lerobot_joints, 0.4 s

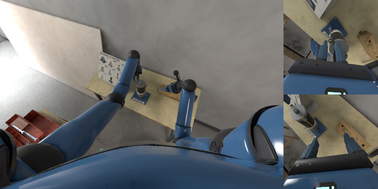R joints 12 2 124 20 -94 151, 524 -233 292, 56 22 -80, 40 -92 2, 80. L joints -21 46 58 0 -104 -151, 644 3 263, 0 0 -100, 14 -99 0, 22. Torso joints 832. Base. Camera 98 -5 922, 51 -4 -86, -7 -100 0
{"right_j1.pos": 12.0, "right_j2.pos": 1.7, "right_j3.pos": 124.3, "right_j4.pos": 19.6, "right_j5.pos": -93.6, "right_j6.pos": 150.9, "right_grip.pos": 85, "left_j1.pos": -20.6, "left_j2.pos": 45.6, "left_j3.pos": 58.1, "left_j4.pos": 0.1, "left_j5.pos": -103.5, "left_j6.pos": -151.5, "left_grip.pos": 23, "t1.pos": 831.8, "forward.pos": 0.0, "left.pos": 0.0, "turn_left.pos": 0.0}

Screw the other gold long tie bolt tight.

{"right_j1.pos": 12.0, "right_j2.pos": 1.7, "right_j3.pos": 124.3, "right_j4.pos": 19.6, "right_j5.pos": -93.6, "right_j6.pos": 150.9, "right_grip.pos": 85, "left_j1.pos": -28.2, "left_j2.pos": 44.0, "left_j3.pos": 61.8, "left_j4.pos": 0.1, "left_j5.pos": -105.7, "left_j6.pos": -145.4, "left_grip.pos": 23, "t1.pos": 831.8, "forward.pos": -0.2, "left.pos": 0.2, "turn_left.pos": 0.0}
